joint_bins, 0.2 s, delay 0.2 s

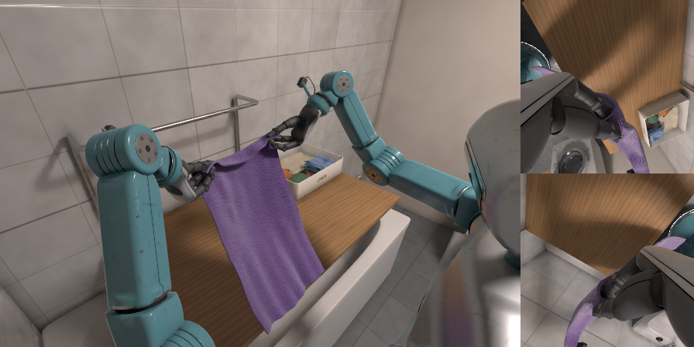R joints 88 20 -25 81 82 -102 164, 575 -79 490, 34 94 -9, -3 -8 -100, 0, tips 13 37 126, 21 49 125, 4 49 126. L joints 89 28 -27 80 89 -102 160, 575 133 491, 35 -93 -9, 3 -9 100, 0, tips 14 -42 126, 22 -54 126, 4 -51 127. Torso joints 307. Base. Camera 158 397 762, 60 -62 -51, -72 -69 -1

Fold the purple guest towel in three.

128 128 128 129 128 128 129 0 128 128 128 128 128 128 128 128 128 128 128 128 129 128 128 129 1 128 128 128 128 128 128 128 128 128 128 128 128 128
